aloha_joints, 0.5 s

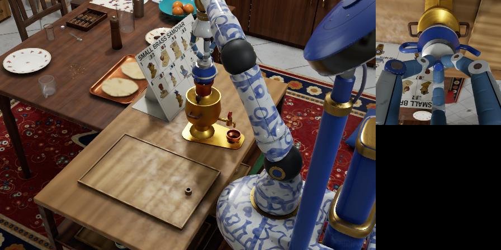R joints -1 28 -56 68 23 95 -115, 454 -265 354, 0 0 -100, 43 90 0, 10, tips 0 -14 145, 12 6 145, -11 7 145. Torso joints 490. Base. Camera -138 959 1209, 36 -67 -65, -88 -48 0
[-0.014, 0.494, -0.985, 1.192, 0.405, 1.650, -2.006, 0.07, 0.000, -0.014, 0.145, 0.012, 0.006, 0.145, -0.011, 0.007, 0.145, 0.490, 0.000, 0.000, 0.000]

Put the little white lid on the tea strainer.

[-0.012, 0.494, -0.982, 1.191, 0.404, 1.650, -2.014, 0.12, 0.000, -0.018, 0.146, 0.015, 0.008, 0.146, -0.014, 0.009, 0.146, 0.490, 0.000, 0.000, 0.000]
